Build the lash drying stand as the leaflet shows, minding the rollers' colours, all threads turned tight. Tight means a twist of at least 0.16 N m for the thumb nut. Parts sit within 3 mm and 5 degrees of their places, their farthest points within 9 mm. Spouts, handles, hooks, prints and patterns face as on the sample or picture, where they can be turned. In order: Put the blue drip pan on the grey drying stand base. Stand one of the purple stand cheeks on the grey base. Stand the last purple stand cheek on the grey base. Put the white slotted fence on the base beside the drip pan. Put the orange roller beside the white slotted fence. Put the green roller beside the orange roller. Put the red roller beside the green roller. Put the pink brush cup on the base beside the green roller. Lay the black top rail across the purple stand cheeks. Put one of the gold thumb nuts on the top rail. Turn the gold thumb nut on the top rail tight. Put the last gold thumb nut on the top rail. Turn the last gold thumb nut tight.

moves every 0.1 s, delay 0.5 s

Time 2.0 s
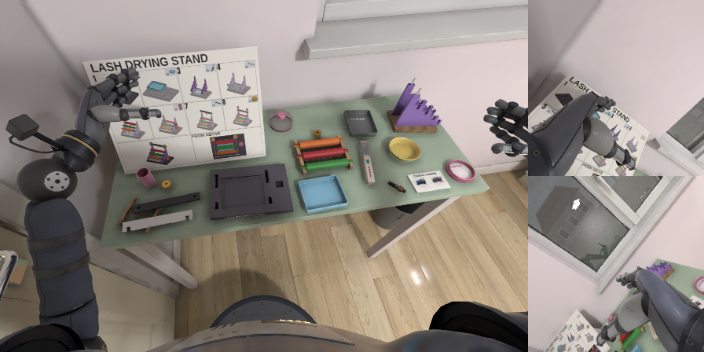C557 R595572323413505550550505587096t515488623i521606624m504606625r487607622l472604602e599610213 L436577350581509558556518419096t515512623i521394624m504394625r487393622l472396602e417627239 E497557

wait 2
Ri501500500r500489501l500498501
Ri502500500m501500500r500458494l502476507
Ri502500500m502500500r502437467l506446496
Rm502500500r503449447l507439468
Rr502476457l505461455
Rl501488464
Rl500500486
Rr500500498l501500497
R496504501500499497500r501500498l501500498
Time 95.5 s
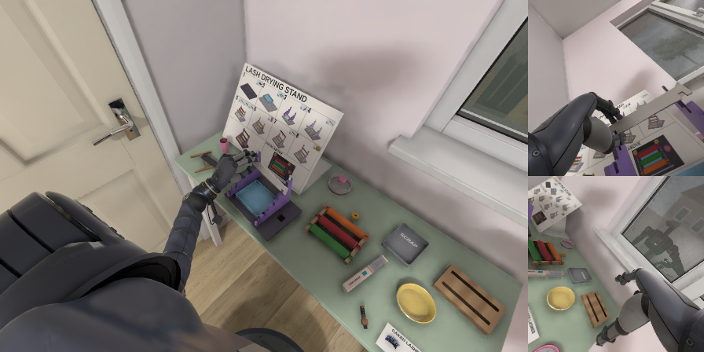C551 R610616255508594533521466592096t515488623i524605625m507607626r490540565l479539560e585582139 L488643378581521555484598486022t515472624i524436626m506435625r490458556l478459551e445631278 E533551

L500508500
L499507500
L499505500
L500502500
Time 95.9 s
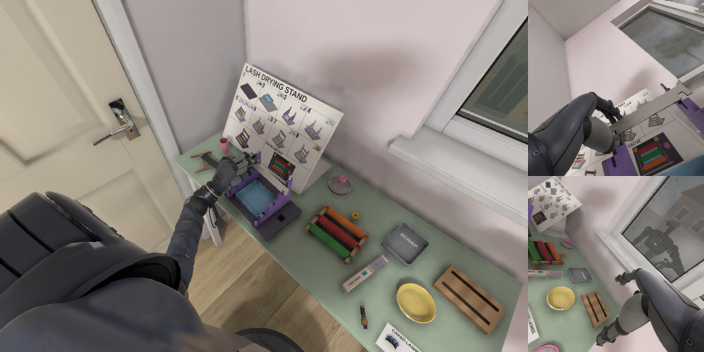C551 R610616255508594533521466592096t515488623i524605625m507607626r490540565l479539560e584582139 L488645377578520559485598487022t515472624i524436626m506435625r490458556l478459551e447631276 E533551

hold
Lt500490498r500499499l500499499
hold
Lt500492498i499505498m500503498r500499500
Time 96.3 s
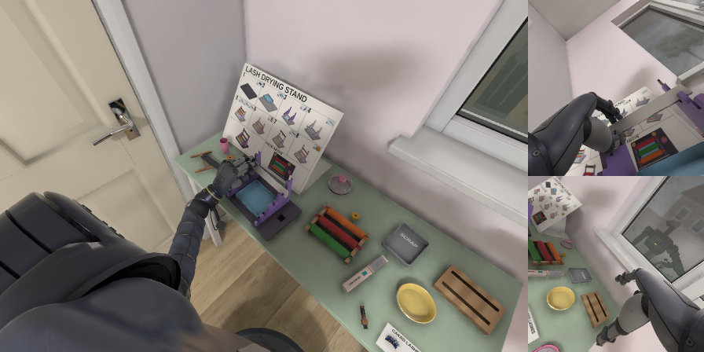C551 R610616255508594533521466592096t515488623i524605625m507607626r490540565l479539560e585582139 L488648377578519559486598487022t515472624i524436626m506435625r490458556l478459551e448631277 E533551

Lt501497500i500501500m500501500r500500501l500501501
Lt501500500i500499500m500499500
Lt501502499i500497500m500498500r500501500
Lt501503500i500496500m500496500
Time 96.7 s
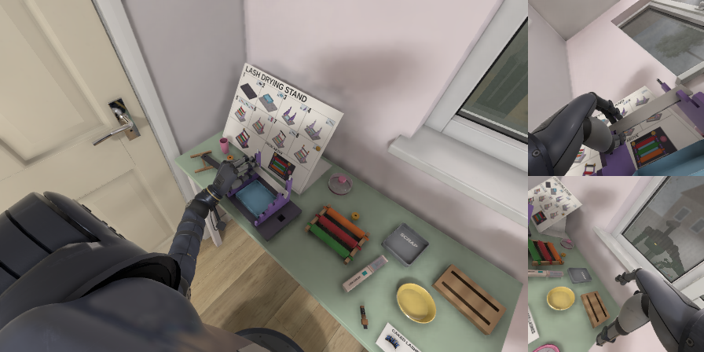C551 R610616255508594533521466592096t515488623i524605625m507607626r490540565l479539560e584582139 L488648377578519559486598487022t514472624i524436626m506435625r490458556l478458551e448631278 E533551

Lt500504500i500495500m500495500
Lt500504500i500495500r500502503l500500502
Lr500501506l500500503
Lt500501500l501501503
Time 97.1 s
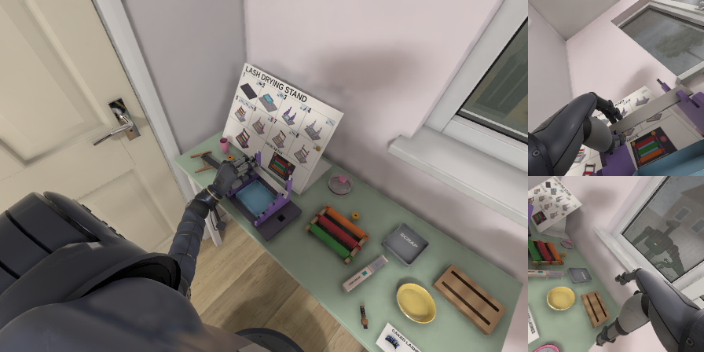C551 R610616255508594533521466592096t515488623i524605625m507607626r490540565l479539560e584582139 L488648377578519559486598487024t514474625i524435626m506434625r490458557l478459552e448631278 E533551

Lr500500503l502503504
Lr500500502l501502504
Li500501500r500500502
L500499500500500501500r500500502l500500502
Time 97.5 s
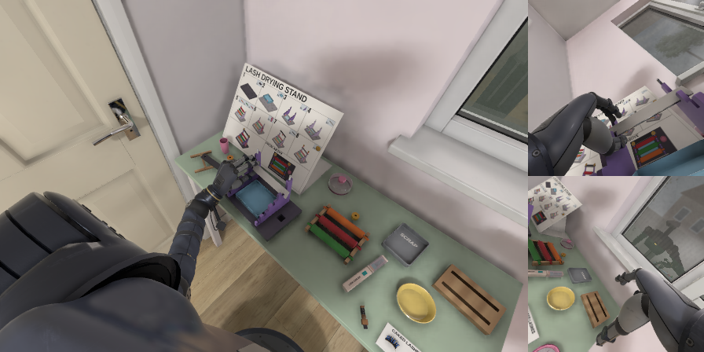C551 R610616255508594533521466592096t515488623i524605625m507607626r490540565l479539560e585582139 L488648377578519559486598487032t514477625i524430626m506430625r490459557l478459552e448631278 E533551

L498497497499500503500r500500502
L496495494496500505500r500500502l500500501
L499495493493500509500e484500480
L504495495490500512500e479499480
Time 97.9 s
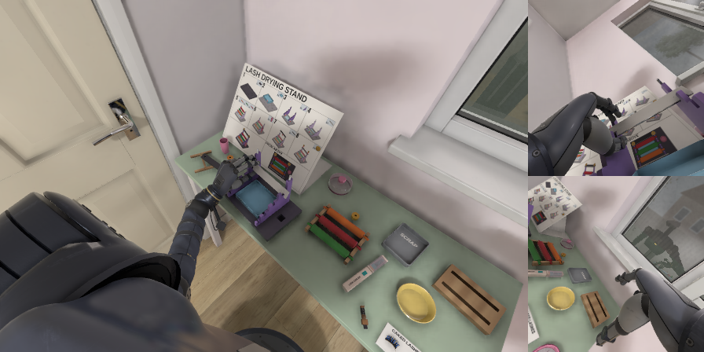C551 R610616255508594533521466592096t515488623i524605625m507607626r490540565l479539560e585582139 L488648377578519559486598487035t514478624i524428626m506429625r490460563l479461557e448631278 E533551

L506495496489499513500e473497483
L506495496489499514500e469495487
L506495496489499514500e467493494
L506495496489499513500e462490501
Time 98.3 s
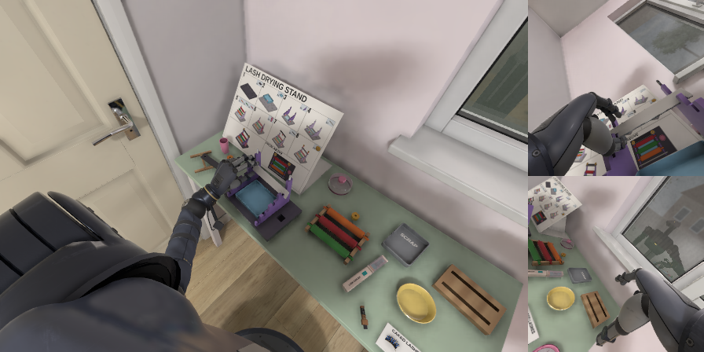C551 R610617255508594533521466592096t515488623i524605625m507607626r490540565l479539560e584582139 L487647376577527558480596482034t514478625i524429626m506429625r490460565l478461559e446631274 E533551

L507496497489499513500
L507497497490499514500
L505497497491499512500
L505497497492500509500
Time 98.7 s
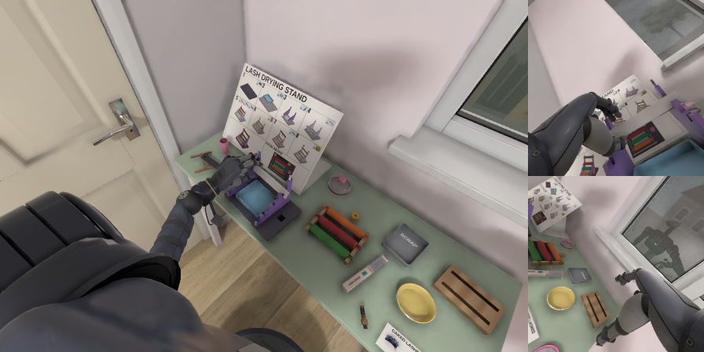C551 R610617255508594533521466592096t515488623i524605625m507607626r490540565l479539560e584582139 L489646374568551552461586467034t514478625i524429626m506429625r490460566l478461559e434630267 E533551

L505498497493500507500
L507497497492500509500
L508499497490499512500
L507500499489498514500
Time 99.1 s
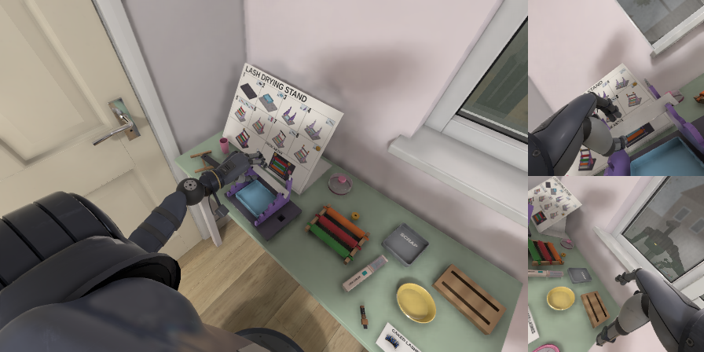C551 R610616255508594533521466592096t515488623i524605625m507607626r490540565l479539560e584582139 L492645372554572544445570454034t514478625i524429626m506429625r490460566l478461559e415623272 E533551

L506500498489499514500
L506500498489499514500
L507501498489499514500
L508500498489500514500
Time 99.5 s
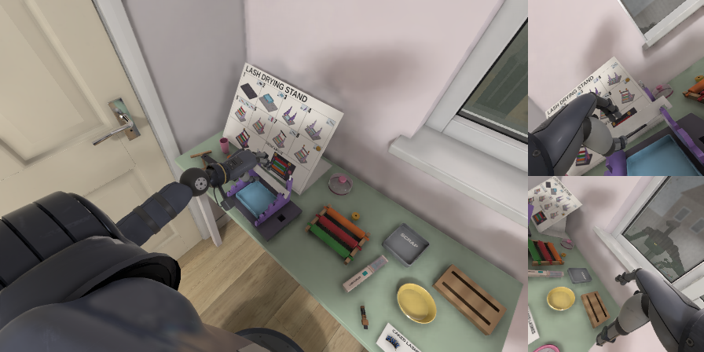C551 R610616255508594533521466592096t515488623i524605625m507607626r490540565l479539560e585582139 L494645370544583534436555447034t514478625i524429626m506429625r490460566l478461559e406616281 E533551

L508500497489500514500
L506500498491499512500
L504500498494499508500
L502500499496500504500
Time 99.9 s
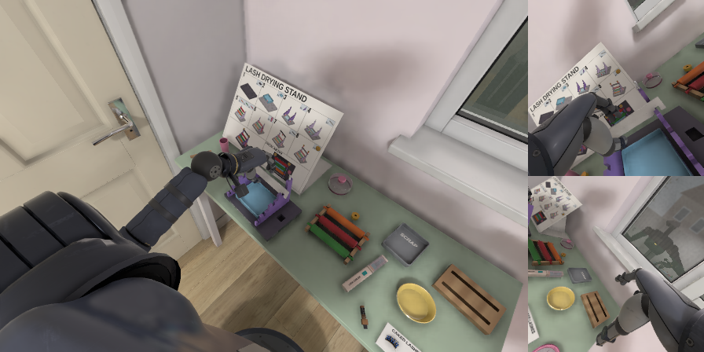C551 R610616255508594533521466592096t515488623i524605625m507607626r490540565l479539560e585582139 L497645368524595520428531438034t514478625i524429626m506429625r490460566l478461559e416621284 E533551

hold
hold
hold
hold
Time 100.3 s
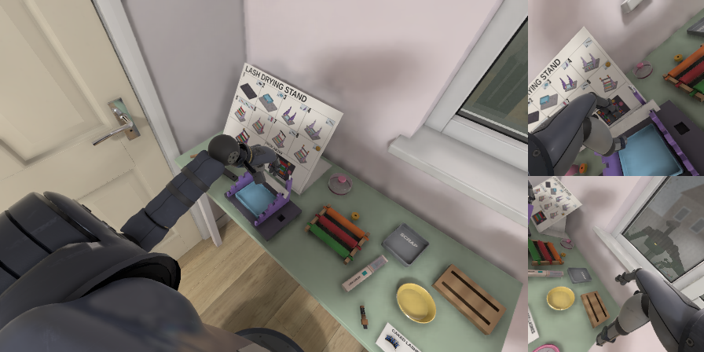C551 R610616255508594533521466592096t515488623i524605625m507607626r490540565l479539560e584582139 L499645367506600506425508434034t514478625i524429626m506429625r490460566l478461559e422621295 E533551

L499499499t501494500i500507500m500505500
L498499499
Li500507500m500505500
Lt500495500i500505500m500505500
Lt500496500m500505500
Lt500499500m500501500
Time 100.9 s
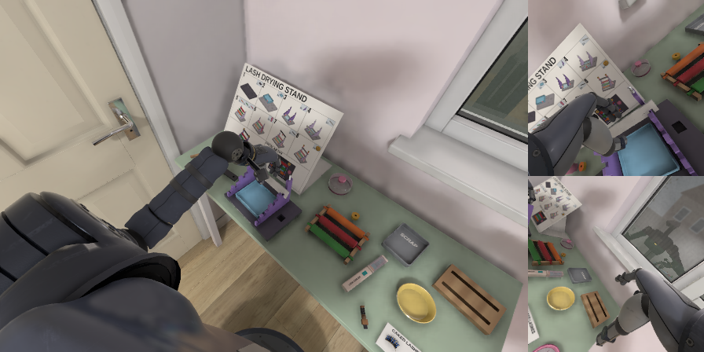C551 R610616255508594533521466592096t515488623i524605625m507607626r490540565l479539560e584582139 L499645367503600503425505434034t514478625i524429626m506429625r490460566l478461559e424620297 E533551

Lt500495499i500503499m500503499r500500499
Lt500498500i500500499m500501500r500500501
hold
Lr500500501
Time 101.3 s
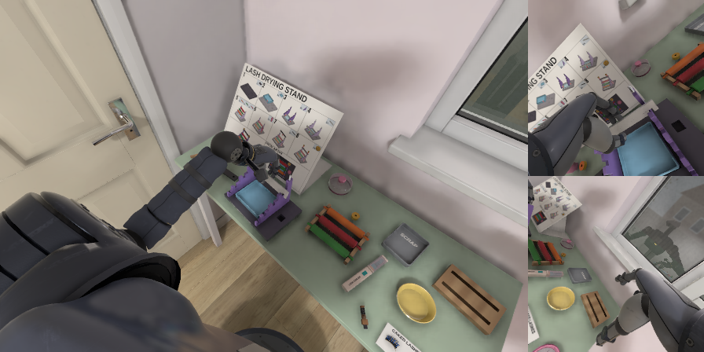C551 R610616255508594533521466592096t515488623i524605625m507607626r490540565l479539560e585582139 L499645367503600503425505434021t515472625i524437626m506435625r490460566l478461559e423620297 E533551

Lt500495500i500504500m500505500
Li500504500
Lt500495500i500504500m500505500
Lt500495500i500504500m500505500
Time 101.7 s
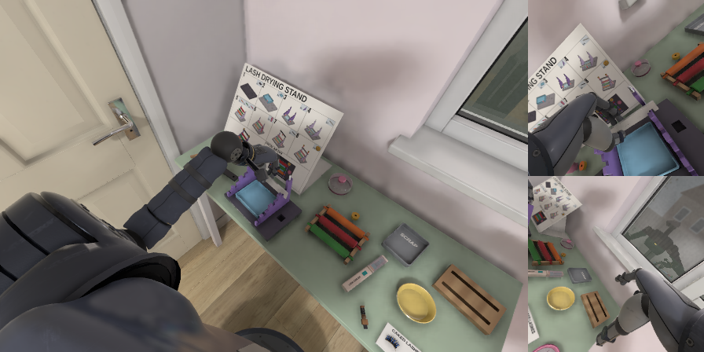C551 R610616255508594533521466592096t515488623i524605625m507607626r490540565l479539560e585582139 L499645367503600503425505434013t515468624i524440625m506439625r490460566l478461559e423620297 E533551

Lt500496500i500504500m500505500
Li500504500m500503500
Lt500500499m500500499
Lt500491497i499502499m500504498r500500499
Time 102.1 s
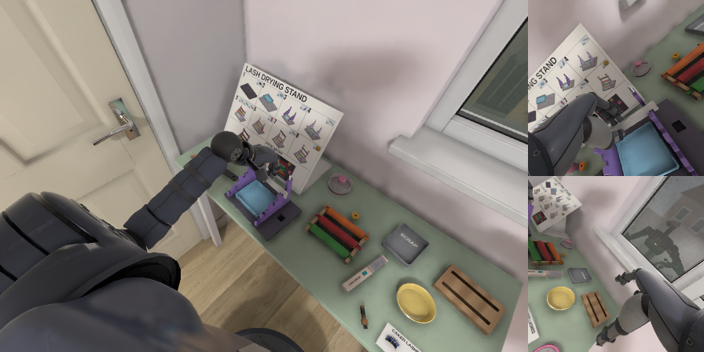C551 R610616255508594533521466592096t515488623i524605625m507607626r490540565l479539560e584582139 L499645367503600503425505434007t515464624i524442625m506442625r490460566l478461559e423620297 E533551

Lt501483494i498505497m499507496r500500497l501499498
Lt502477491i498508496m499510495
Lt502479492m499510495r500500497l501499497
Li498509497r500500497
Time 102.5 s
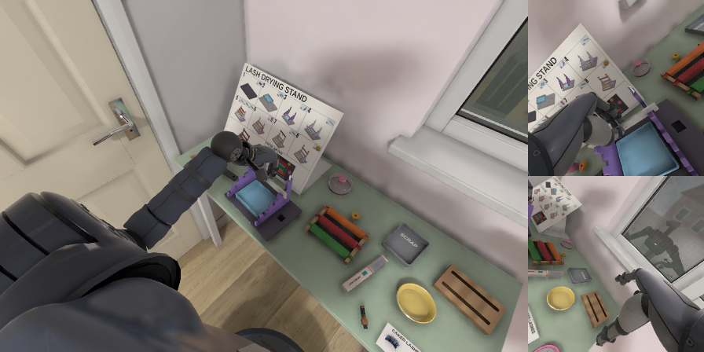C551 R610616255508594533521466592096t515488623i524605625m507607626r490540565l479539560e585582139 L499645367504600504425505434001t515462625i524446625m507446626r490460566l478461559e423620297 E533551

Lr500500497l500500498
Lm499511495r500500497l500500498
hold
L500498499i498509496r500499497l500499498
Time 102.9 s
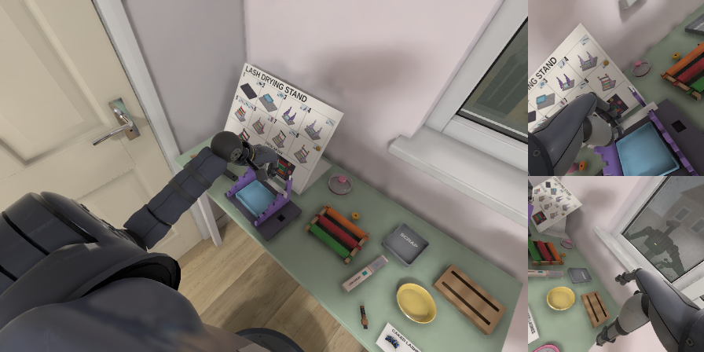C551 R610616255508594533521466592096t515488623i524605625m507607626r490540565l479539560e584582139 L499645367503600503425505434000t515460624i524446625m506446625r490460564l479460557e423620297 E533551

L500493499
L498487499r500499497l500499498
L495484497
L488489491
L477503482r500499499l500499499
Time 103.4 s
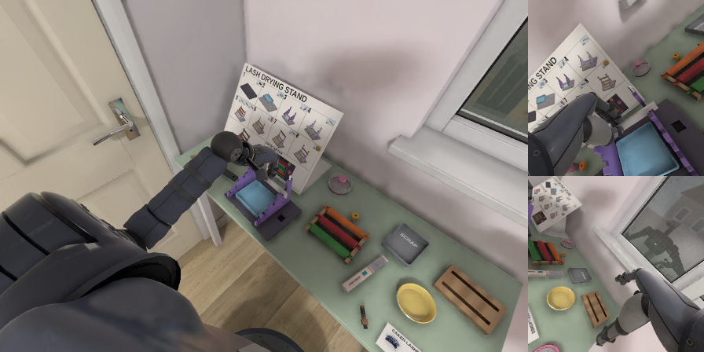C551 R610616255508594533521466592096t515488623i524605625m507607626r490540565l479539560e584582139 L499645367503600503425505434000t515460624i523446625m507446626r490460560l479460554e423620297 E533551

L469514476
L466519474
L470522478
L479526485e486498469
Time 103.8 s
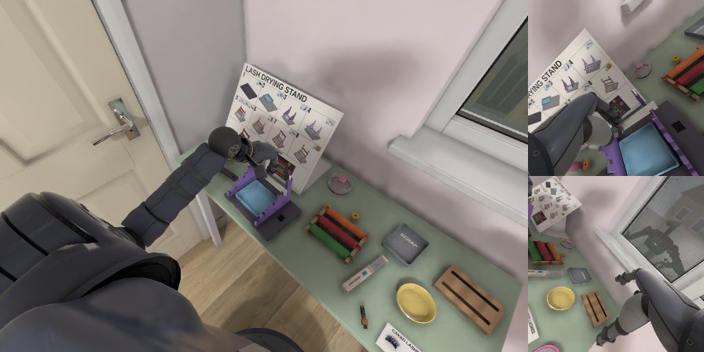C551 R610616255508594533521466592096t515488623i524605625m507607626r490540565l479539560e584582139 L497641366504600504425505434000t515460624i523446625m508446626r490459557l478459552e422619298 E533551

L489526491
L496520496
L499512499
L500505500
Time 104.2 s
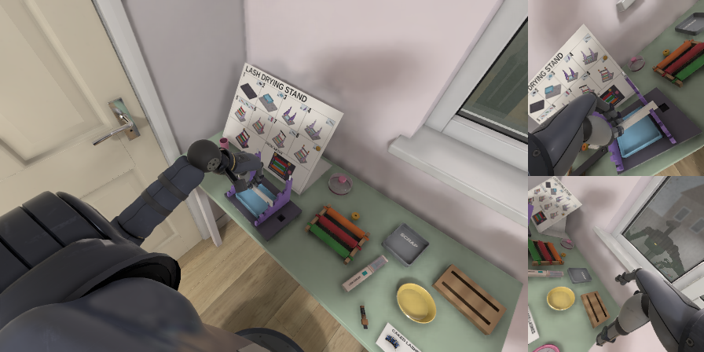C551 R610616255508594533521466592096t515488623i524605625m507607626r490540565l479539560e585582139 L486645356504600504425505434000t515460624i523446625m508446626r490458556l478458551e410618286 E533551

L500501500
hold
hold
hold
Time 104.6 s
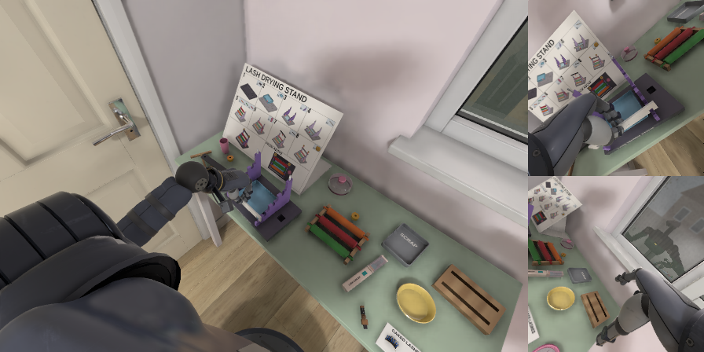C551 R610617255508594533521466592096t515488623i524605625m507607626r490540565l479539560e584582139 L479655352504600504425505434000t515460624i523446625m508446626r490458556l478458551e406618276 E533551

L500500500501500500500
L501501500502501500500
L501502500502502500500t503480492m498511494r499499499
L500504500502501500500
L500505500
L500505500
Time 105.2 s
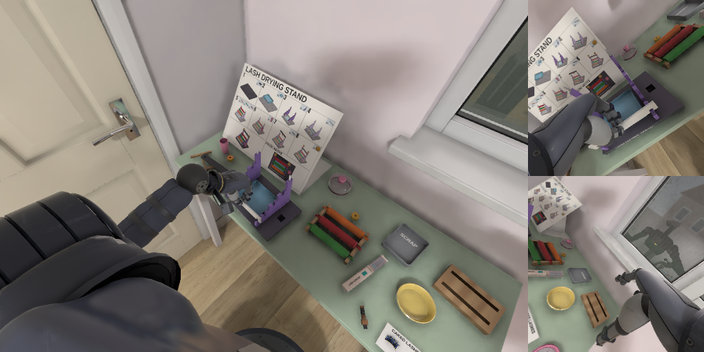C551 R610617255508594533521466592096t515488623i524605625m507607626r490540565l479539560e584582139 L479657352503600503425505434000t515460624i523446625m508446626r490458556l478458551e407618276 E533551

L500505501
L500505500
L500505500
L500505500
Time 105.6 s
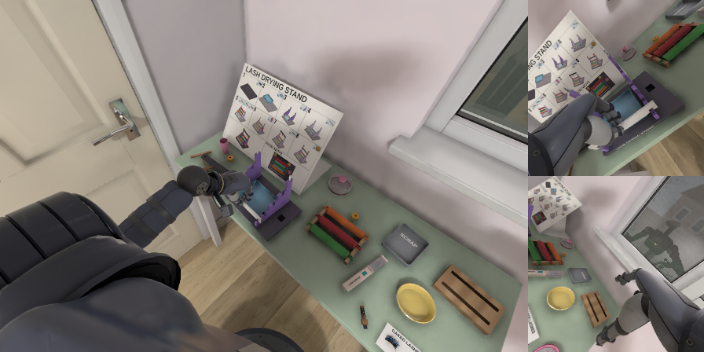C551 R610617255508594533521466592096t515488623i524605625m507607626r490540565l479539560e584582139 L480657352504600506424507436000t516460624i523446625m507447625r490457556l478458551e406618275 E533551

L500505500
L500507500
L500509500
L500511500
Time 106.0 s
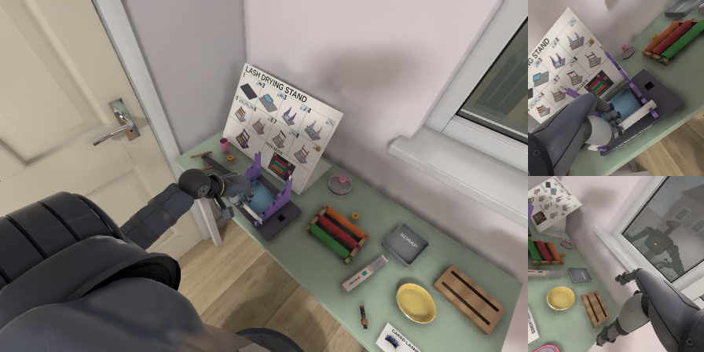C551 R610617255508594533521466592096t515488623i524605625m507607626r490540565l479539560e584582139 L480660352504600507424507435000t516460624i523446625m507447625r490457556l478458551e407618275 E533551

L500500501t502480492i499508497
hold
L500501501
hold
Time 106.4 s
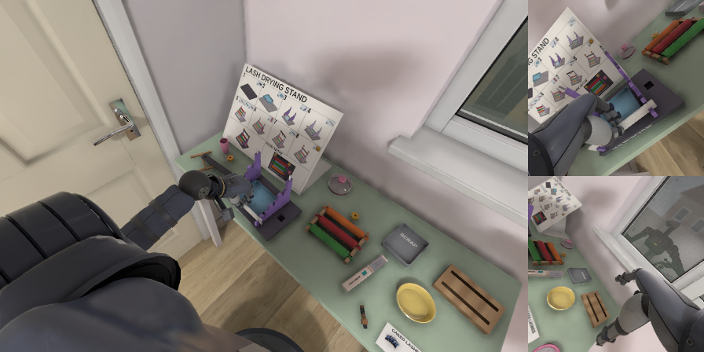C551 R610617255508594534521466592096t515488623i524605625m507607626r490540565l479539560e585582139 L480661353504600507424508436000t516460624i523446625m507447625r490457556l478458551e407618275 E533551

hold
hold
L500498500
L500495500
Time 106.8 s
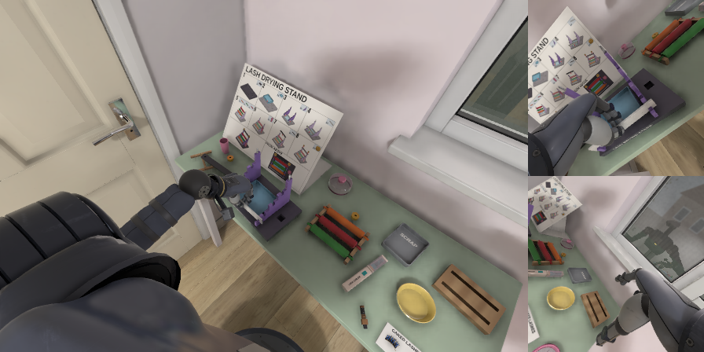C551 R610617255508594533521466592096t515488623i524605625m507607626r490540565l479539560e584582139 L480661352504600507424507435000t516460624i524446625m507447625r490457556l478458551e407618275 E533551

L499492500
L499491499
L500493500
L500495500
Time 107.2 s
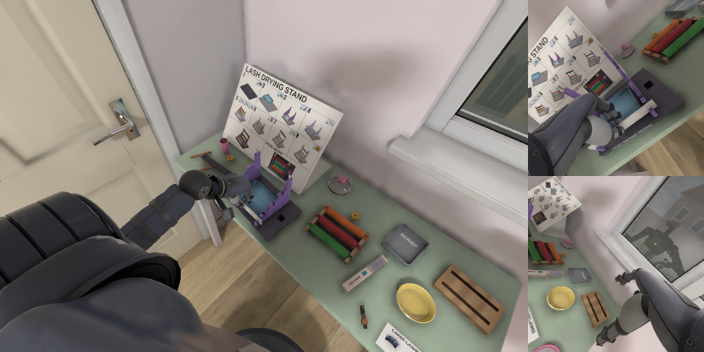C551 R610617255508594533521466592096t515488623i524605625m507607626r490540565l479539560e585582139 L480661352504600507424507435000t516460624i524446625m507447625r490457556l478458551e407618275 E533551

hold
hold
hold
hold
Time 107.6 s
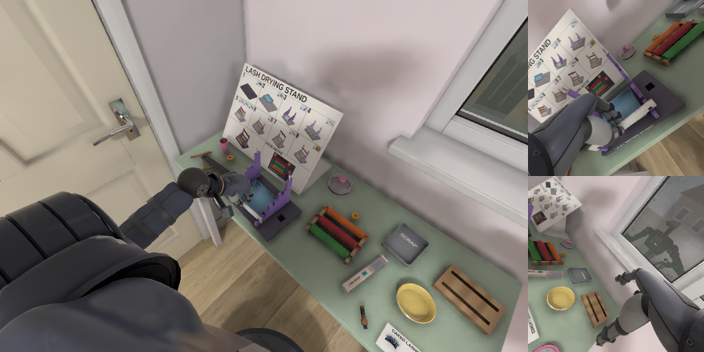C551 R610617255508594533521466592096t515488623i524605625m507607626r490540565l479539560e584582139 L480658352504600507424507435000t516460624i524446625m507447625r490457556l478458551e406618275 E533551

hold
L500500501500502500500t500480492i498507497
L500502501500504501500
L500503500500504502500
L500504500500503501500
L501505500
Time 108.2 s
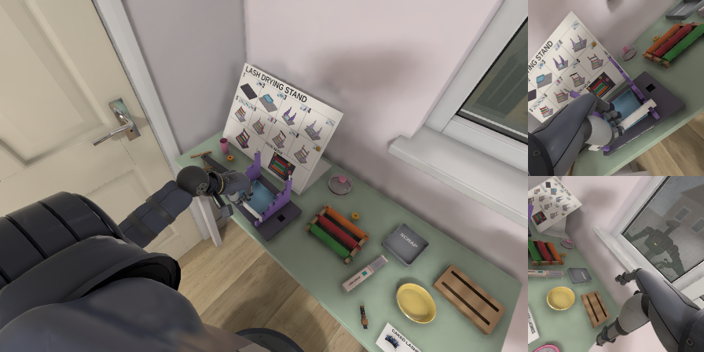C551 R610617255508594533521466592096t515488623i524605625m507607626r490540565l479539560e584582139 L480657352504600507424507435000t516460624i524446625m507447625r490457556l478458551e406617275 E533551

L501505499
L500505499
L500505500
L500505500
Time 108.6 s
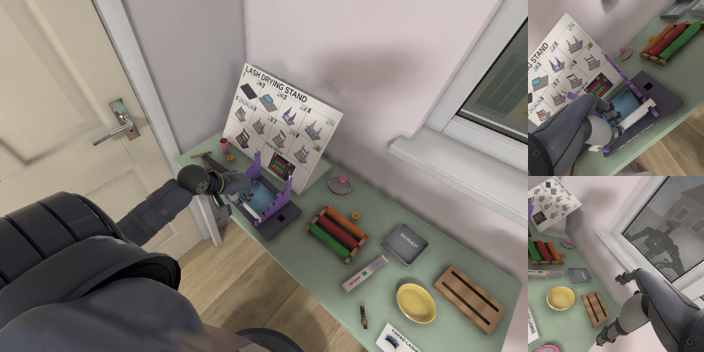C551 R610617255508594533521466592096t515488623i524605625m507607626r490540565l479539560e585582139 L479658352502600507421506439000t516460624i523445625m507447625r490457556l478458551e405617277 E533551

L500505500
L500505500
L500504500
L500505500
